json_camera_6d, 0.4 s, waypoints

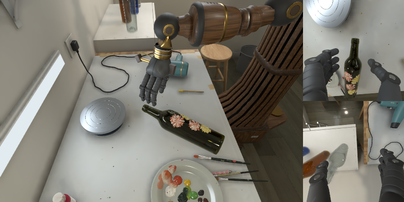R -93 -640 885, 3 69 73, 2 73 -69, 126, tips 0 -75 145, 23 74 147, 0 74 147, -23 74 147. L 15 -25 626, -13 81 57, 53 -43 73, 74, tips 0 47 145, 23 -45 147, 0 -45 147, -23 -45 147. Camera 516, -3 -69 -73
{"right": {"position": [-0.093, -0.640, 0.885], "rotation": [0.999, -0.038, -0.008, 0.022, 0.727, -0.686], "gripper": 0.126, "thumb": [0.000, -0.075, 0.145], "index": [0.023, 0.074, 0.147], "middle": [0.000, 0.074, 0.147], "ring": [-0.023, 0.074, 0.147]}, "left": {"position": [0.015, -0.025, 0.626], "rotation": [-0.840, -0.391, 0.376, 0.528, -0.429, 0.733], "gripper": 0.074, "thumb": [0.000, 0.047, 0.145], "index": [0.023, -0.045, 0.147], "middle": [0.000, -0.045, 0.147], "ring": [-0.023, -0.045, 0.147]}}

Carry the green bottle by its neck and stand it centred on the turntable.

{"right": {"position": [-0.093, -0.641, 0.885], "rotation": [0.999, -0.038, -0.008, 0.022, 0.727, -0.686], "gripper": 0.126, "thumb": [0.000, -0.075, 0.145], "index": [0.023, 0.074, 0.147], "middle": [0.000, 0.074, 0.147], "ring": [-0.023, 0.074, 0.147]}, "left": {"position": [0.011, -0.001, 0.645], "rotation": [-0.841, -0.391, 0.373, 0.525, -0.429, 0.735], "gripper": 0.059, "thumb": [0.000, 0.036, 0.144], "index": [0.023, -0.035, 0.146], "middle": [0.000, -0.035, 0.146], "ring": [-0.023, -0.035, 0.146]}}
